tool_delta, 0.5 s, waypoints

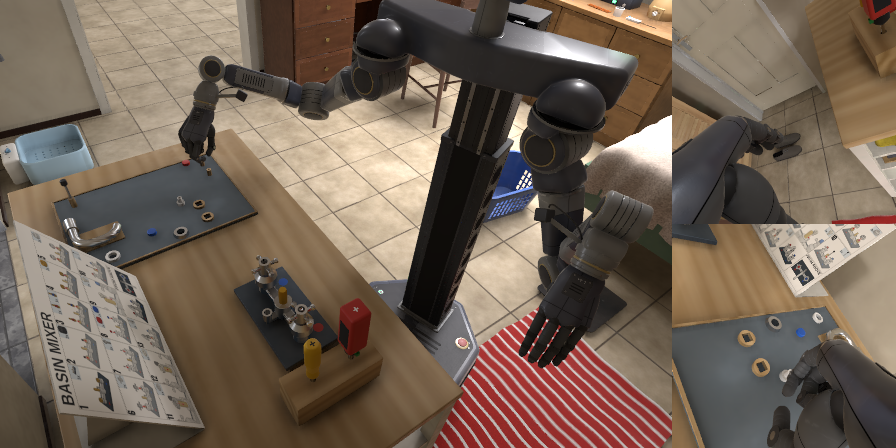R -329 747 1013, 1 100 0, -35 0 -94, 4, tips 17 33 106, 18 60 108, 6 44 74, -10 40 66, -21 39 60. L 392 677 442, 0 100 0, 62 0 78, 96, tips 15 12 123, 21 -106 124, 4 -106 125, -13 -107 122, -28 -104 102. Base. Camera 1693, 3 70 72, 100 -4 0

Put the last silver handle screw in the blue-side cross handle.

R413431525500499505499t500501499i500499500m500500500r500500500l500500500 L500500500 B500500500
